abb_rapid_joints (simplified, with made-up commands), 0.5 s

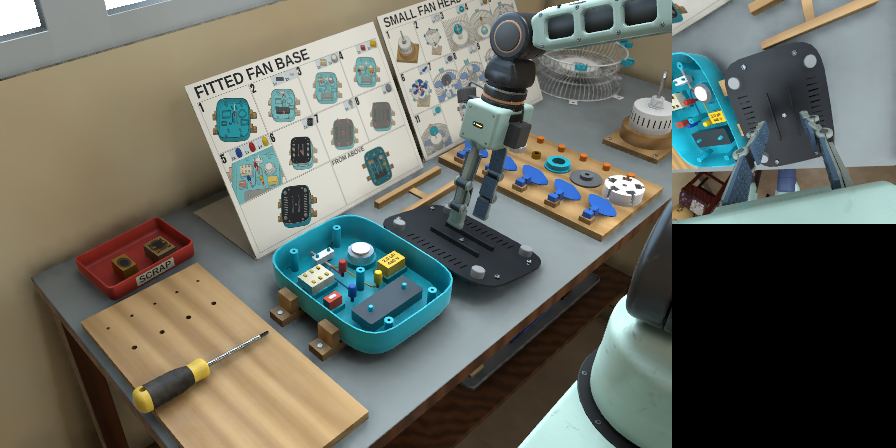R joints 84 69 66 94 -55 66 -1, 429 -298 862, 2 23 -97, -6 -97 -23, 56. Torso joints 371. Base. Camera -25 461 1469, 57 -57 -59, -71 -70 -1
MoveAbsJ [83.9,69.0,66.5,93.9,-54.5,66.0,-1.2], v10, fine, tool0;
g_MoveTo 56.3;
Set_torso [371.2];
Set_base [0.0,0.0,0.0];

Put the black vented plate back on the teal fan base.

MoveAbsJ [82.4,71.0,63.5,94.5,-56.3,62.6,-0.6], v80, fine, tool0;
Set_base [0.0,0.1,0.0];
